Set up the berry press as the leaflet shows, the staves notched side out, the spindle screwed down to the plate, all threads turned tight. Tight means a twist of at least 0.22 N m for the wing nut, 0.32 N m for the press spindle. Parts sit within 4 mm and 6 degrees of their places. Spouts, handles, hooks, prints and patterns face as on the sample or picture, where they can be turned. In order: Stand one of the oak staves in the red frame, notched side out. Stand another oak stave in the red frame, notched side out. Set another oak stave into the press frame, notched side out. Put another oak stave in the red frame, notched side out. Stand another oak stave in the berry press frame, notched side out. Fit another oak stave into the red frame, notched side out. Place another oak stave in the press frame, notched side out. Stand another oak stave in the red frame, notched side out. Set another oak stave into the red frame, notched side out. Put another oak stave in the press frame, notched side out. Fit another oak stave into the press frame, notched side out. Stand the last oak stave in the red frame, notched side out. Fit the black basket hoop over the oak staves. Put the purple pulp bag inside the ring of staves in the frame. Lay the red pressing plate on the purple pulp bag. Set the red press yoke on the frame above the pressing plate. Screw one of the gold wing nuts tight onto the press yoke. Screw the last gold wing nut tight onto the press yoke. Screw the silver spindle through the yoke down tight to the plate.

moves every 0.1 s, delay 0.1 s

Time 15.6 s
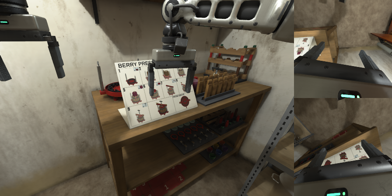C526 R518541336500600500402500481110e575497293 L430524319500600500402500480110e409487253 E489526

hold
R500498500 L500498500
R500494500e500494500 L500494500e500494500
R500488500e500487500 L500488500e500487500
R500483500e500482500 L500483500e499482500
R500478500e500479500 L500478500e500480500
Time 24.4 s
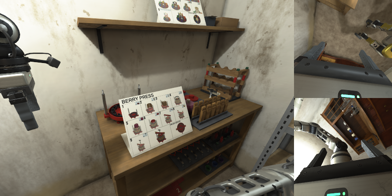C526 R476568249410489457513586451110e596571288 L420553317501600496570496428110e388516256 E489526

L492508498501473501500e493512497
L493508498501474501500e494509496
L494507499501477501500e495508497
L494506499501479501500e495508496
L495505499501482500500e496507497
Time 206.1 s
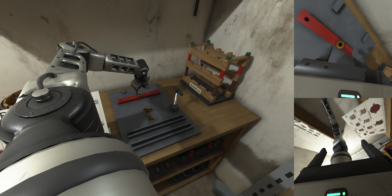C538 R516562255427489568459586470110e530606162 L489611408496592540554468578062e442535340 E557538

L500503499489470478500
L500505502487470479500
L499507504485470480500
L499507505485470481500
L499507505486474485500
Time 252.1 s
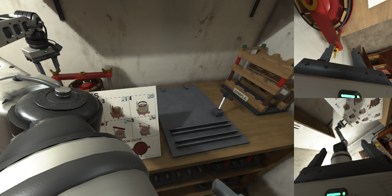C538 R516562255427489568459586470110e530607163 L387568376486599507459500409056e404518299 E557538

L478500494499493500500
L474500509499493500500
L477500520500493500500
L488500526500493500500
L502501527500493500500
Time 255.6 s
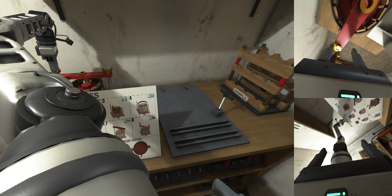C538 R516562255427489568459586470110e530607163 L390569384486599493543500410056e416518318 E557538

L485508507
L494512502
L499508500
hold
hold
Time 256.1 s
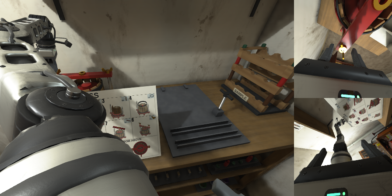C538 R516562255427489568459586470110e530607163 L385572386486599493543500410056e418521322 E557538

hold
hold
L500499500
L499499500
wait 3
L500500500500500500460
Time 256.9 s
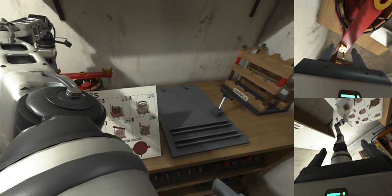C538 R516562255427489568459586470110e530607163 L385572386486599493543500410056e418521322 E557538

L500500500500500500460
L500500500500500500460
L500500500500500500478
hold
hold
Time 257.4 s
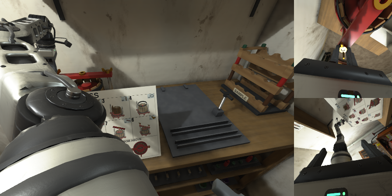C538 R516562255427489568459586470110e530607163 L385572386486599493543500410022e418521322 E557538

L500500500500508500500
L500500500500524500500
L500500500500535500500
L500500500500539500500e487500484
L500500500500539500500
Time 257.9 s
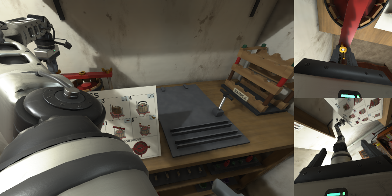C538 R516562255427489568459586470110e530607163 L385572386485599500500500400022e414520317 E557538

L500500500500539500500
L501500500500536500500
L501500500500531500500
L500500499500522500500
hold
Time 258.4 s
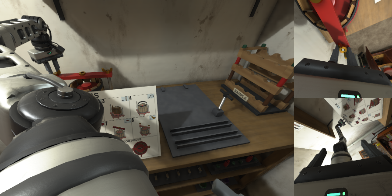C538 R516562255427489568459586470110e530607163 L385572386487599508447500415023e410520312 E557538

L500500499500504500500
hold
hold
L500500499500502500527
hold
L500500500500502500500
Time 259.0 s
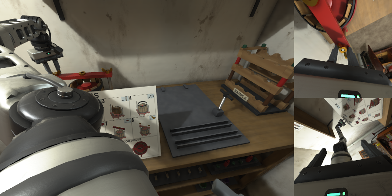C538 R516562255427489568459586470110e530607163 L385572386488599508444500417050e410520311 E557538

hold
L500493500
L500480500
L507476497500501499500
L519483493501503497500
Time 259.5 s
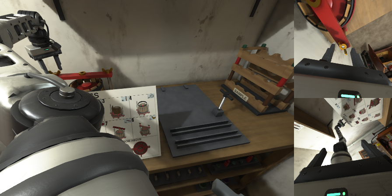C538 R516562255427489568459586470110e530607163 L386566386488599509443500418050e411518311 E557538

L533494488501505495500e488498478
L547505483502508493500e484505473
L557513481502509492500e485507471
L561517479502509492500e487510474
L561517479503510492500e490509479
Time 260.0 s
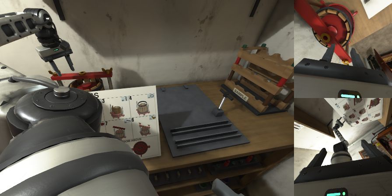C538 R516562255427489568459586470110e530607163 L411569377501599513433510427050e403520298 E557538

L561517480503510491500e492510482
L562516482503510492500e495511490
L564514485504510493500
L565512488505510494500
L565510492506510495500
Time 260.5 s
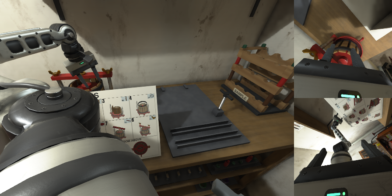C538 R516562255427489568459586470110e530607163 L448577367517596520422526444050e401524293 E557538

L565507497506511496500
L565504501506511498500e511505530
L564500507507510499500e517505538
L563497512507509501500e523505544
L562497513508509503500e529507547
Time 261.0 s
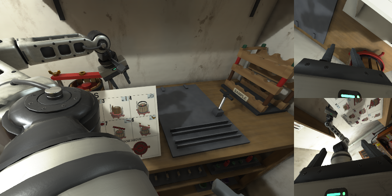C538 R516562255427489568459586470110e530607163 L479578369523594527414532461050e409526311 E557538

L562497513508509504500
L563497512508508504500
L563500509508507504500
L563501506508507504500
L563501504508507505500
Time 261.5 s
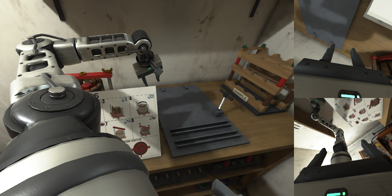C538 R516563255427489568459586470110e530606162 L513578374520591537407529479050e433532335 E557538

L563502503509506505500
L563504501509506506500
L563505499508506506500
L563505497508506506500e565510509
L563505497508506506500e566505503
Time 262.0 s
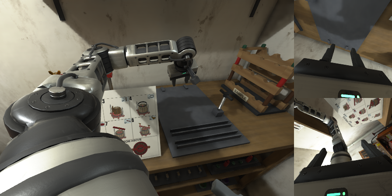C538 R516563255427489568459586470110e530606162 L547580375515586548402521493050e467540345 E557538

L563505497508505506500
L563505497508505506500
L563505497508506507500
L562505498508505507500
L560505498508505506500
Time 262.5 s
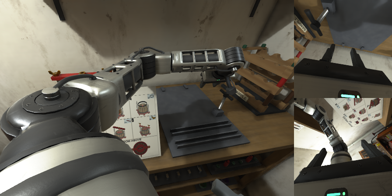C538 R516562255427489568459586470110e530606163 L581582373509580559400508504050e504541338 E557538

L554504498507505505500
L545504498506504505500
L530503499504503503500
L514501500
hold
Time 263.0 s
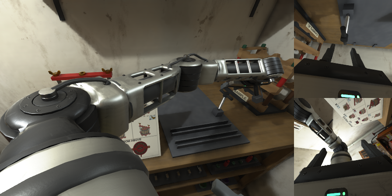C538 R516562255427489568459586470110e530607163 L601584372507575566401500510050e526540322 E557538

L500500502500500500500
L500500501
hold
hold
hold
hold
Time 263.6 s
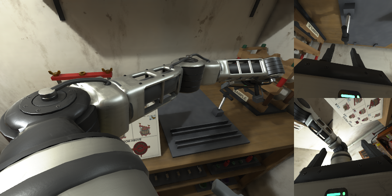C538 R516562255427489568459586470110e530606163 L601584372507575566401500510050e527540322 E557538

Le500507499
hold
Le500510498
hold
hold
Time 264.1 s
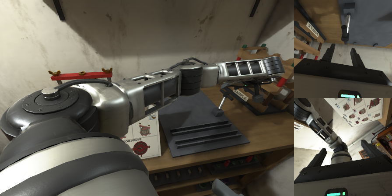C538 R516562255427489568459586470110e530607163 L601584372507575565401500510050e527543321 E557538

hold
L501510500500500500496
L501521500
L500526499e500509497
L500523499e500504498
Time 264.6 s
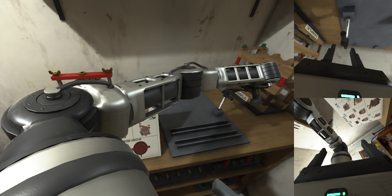C538 R516562255427489568459586470110e530607163 L601592372507575566401500510046e527546320 E557538

L500514499
hold
L500500500
hold
L500500501500500500460
L500500501500500500460
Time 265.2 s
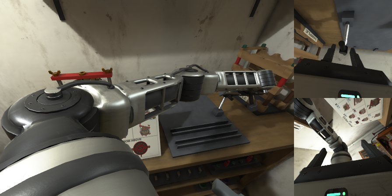C538 R516562255427489568459586470110e530607163 L601594372507575565401500510038e528546319 E557538

L500500500500501500462
hold
hold
hold
L500498500
L500484500
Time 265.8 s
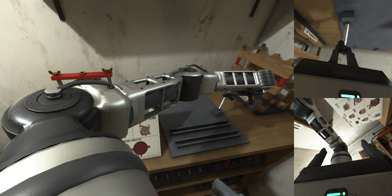C538 R516562255427489568459586470110e530607163 L601594372507575565401500511023e527546320 E557538

L499469500
L495463499500499498500
L488467500499498497500
L472476503497495495500
L457485503495493493500
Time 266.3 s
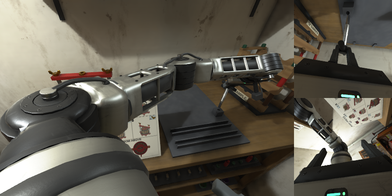C538 R516562255427489568459586470110e530607163 L595579372508576564400504508023e519540329 E557538

L444492504494491491500
L438496504494490490500
L436498505493489490500
L436499504492489490500
L436498504492489490500
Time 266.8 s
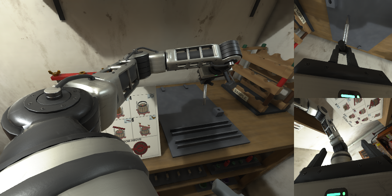C538 R516562255427489568459586470110e530607163 L563576374512582556403522489023e485542344 E557538

L435498504492488491500
L435498504492488491500
L436498504492488491500
L436498504492488492500
L436497503493488492500
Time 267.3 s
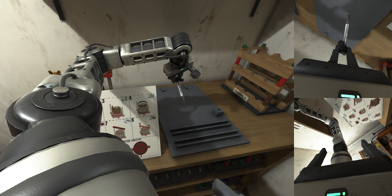C538 R516562255427489568459586470110e530607163 L526575377515587546414535462023e450538342 E557538

L435496502494488493500
L435496501494487495500
L435495500495486497500
L435495499496486498500
L435494497497486499500
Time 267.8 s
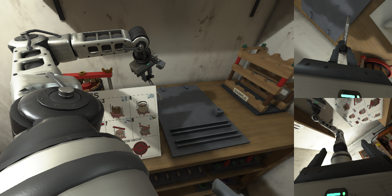C538 R516562255427489568459586470110e530607163 L494573377512590542428537441023e421525325 E557538

L435493495499486501500
L435491494500485503500e472486459
L434490494501484504500e477489460
L434486495501483506500e482490464
L435481496500483509500
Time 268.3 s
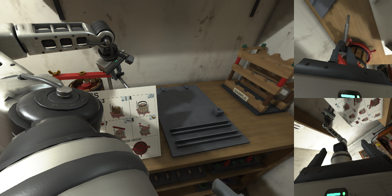C538 R516562255427489568459586470110e530607163 L458568375495590543446534423023e407517303 E557538

L439472500498481512500
L444463504496480516500
L453453509493479520500
L463445514491480522500
L471447517491482522500
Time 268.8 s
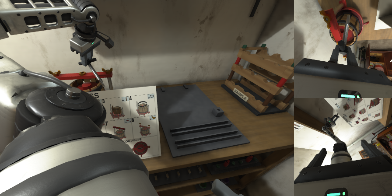C538 R516562255427489568459586470110e530607163 L430547378454585525470512405023e412506306 E557538

L473454519493485520500
L474470520496491513500
L476487521499496506500e517488510
L481500518e512487504
L487506513500500501500e507493503
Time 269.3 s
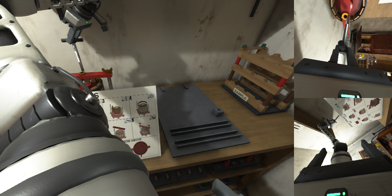C538 R516562255427489568459586470110e530607163 L417534388435575511484500401023e424499316 E557538

L493506507
hold
hold
hold
hold
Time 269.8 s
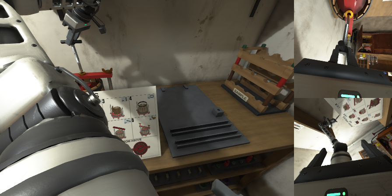C538 R516563255427489568459586470110e530606162 L415536390435575511484500401023e424499317 E557538

hold
L501499499
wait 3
L500501500
L499504500501501499500
L500508500
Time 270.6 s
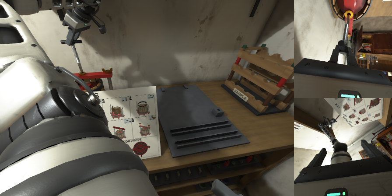C538 R516562255427489568459586470110e530606162 L415537390435575511484500401023e424499316 E557538

L500511499
hold
L501502500
hold
hold
L500506500
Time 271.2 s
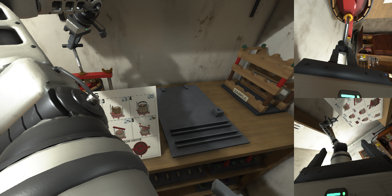C538 R516562255427489568459586470110e530606162 L415540390436576512483501401023e423500316 E557538

L500513500500500499500
L500516500
L501516500
L501515500
L500514500
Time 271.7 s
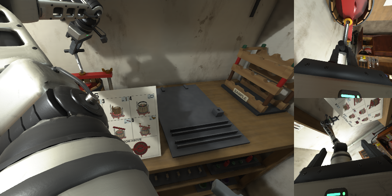C538 R516562255427489568459586470110e530606162 L415548390436576512483501401023e422502317 E557538

L500508500
L501502500500500500500
hold
hold
L501502501500514500500
L501502502500529500500
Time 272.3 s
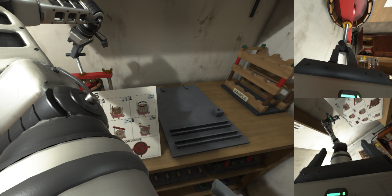C538 R516563255427489568459586470110e530606162 L415550390436576513481501402023e421501315 E557538

L502502502500535500500e478496465
L502503502500535500500
L502503501500535500500
L502503501500535500500
L503503501500535500500
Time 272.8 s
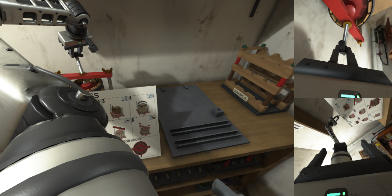C538 R516562255427489568459586470110e530607163 L416550391456576549426501433023e410501297 E557538

L503503500499534500500e482518472
L502503500499530500500
L502503500499523500500
L501503499500513500500
L501502499
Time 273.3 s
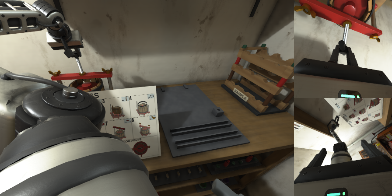C538 R516562255427489568459586470110e530607163 L417550392486576564402501478023e403508287 E557538

hold
hold
L501503499499500500540
L501503499499500500540
L500501500500500500540
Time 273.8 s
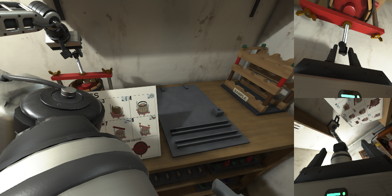C538 R516562255427489568459586470110e530607163 L417551391487576564402500480063e403508287 E557538

L499500500500500500525
hold
hold
L494501495492499498500
L484502484477496495500
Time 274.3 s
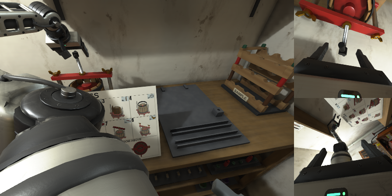C538 R516562255427489568459586470110e530607163 L416551390488579560402500480088e404508287 E557538

L479502472471495493500
L479502465476494494500e503495504
L476501472481492495500e499507505
L472500488483491495500e503510522
L475500506484492495500e512506538
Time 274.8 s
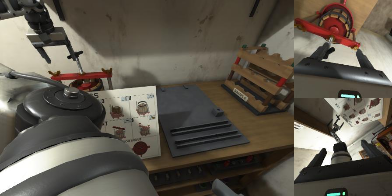C538 R516562255427489568459586470110e530607163 L403552378493597521406501467089e406508295 E557538

L484500518486493495500e521502548
L493500523488493495500e529501552
L500500526492493497500
L506500530496493499500
L513502526498492500500
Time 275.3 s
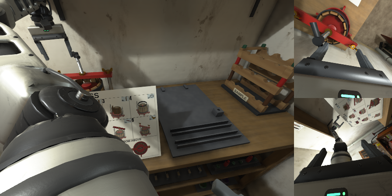C538 R516562255427489568459586470110e530607163 L401551389500600501410500457088e421510321 E557538

L523503514499492500500
L530502501501491500500
L527500485501491500500
L520500471501492500500
L511500461500492499500
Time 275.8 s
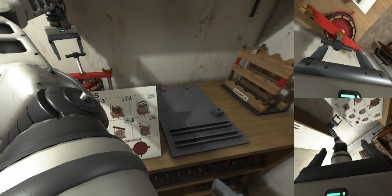C538 R516562255427489568459586470110e530606162 L413553386499600501418500443088e417507314 E557538

L501500459500492499500
L488500467500492499500
L477501481499492500500
L473501499499492500500
L475500515499492500500
